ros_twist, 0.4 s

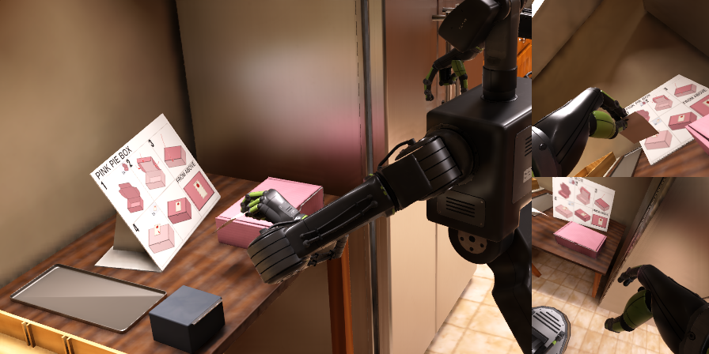R 346 -328 316, -12 26 -96, 98 15 -8, 76, tips 15 1 124, 24 92 126, 7 92 125, -10 40 66, -22 39 59. L 511 246 178, 90 22 -37, -36 -8 -93, 0, tips 15 -43 124, 24 -52 126, 6 -54 125, -10 -43 56, -22 -41 51. Base. Camera -688 1311 992, 66 -62 -41, -71 -70 -9

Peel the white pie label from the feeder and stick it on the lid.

right_twist: {linear: {x: 0.001, y: -0.002, z: -0.001}, angular: {x: 0.00, y: 0.00, z: 0.00}}
right_gripper: {position: 0.075}
right_thumb: {thumb_x: 0.000, thumb_y: 0.000, thumb_z: 0.000}
right_index: {index_x: 0.000, index_y: 0.000, index_z: 0.000}
right_middle: {middle_x: 0.000, middle_y: 0.000, middle_z: 0.000}
right_ring: {ring_x: 0.000, ring_y: 0.000, ring_z: 0.000}
right_little: {little_x: 0.000, little_y: 0.000, little_z: 0.000}
left_twist: {linear: {x: 0.137, y: -0.253, z: -0.010}, angular: {x: 0.00, y: 0.03, z: 0.01}}
left_gripper: {position: 0.000}
left_thumb: {thumb_x: 0.000, thumb_y: 0.000, thumb_z: 0.000}
left_index: {index_x: 0.000, index_y: 0.000, index_z: 0.000}
left_middle: {middle_x: 0.000, middle_y: 0.000, middle_z: 0.000}
left_ring: {ring_x: 0.000, ring_y: 0.000, ring_z: 0.000}
left_little: {little_x: 0.000, little_y: 0.000, little_z: 0.000}
cmd_vel: {linear: {x: 0.000, y: 0.000}, angular: {z: 0.000}}
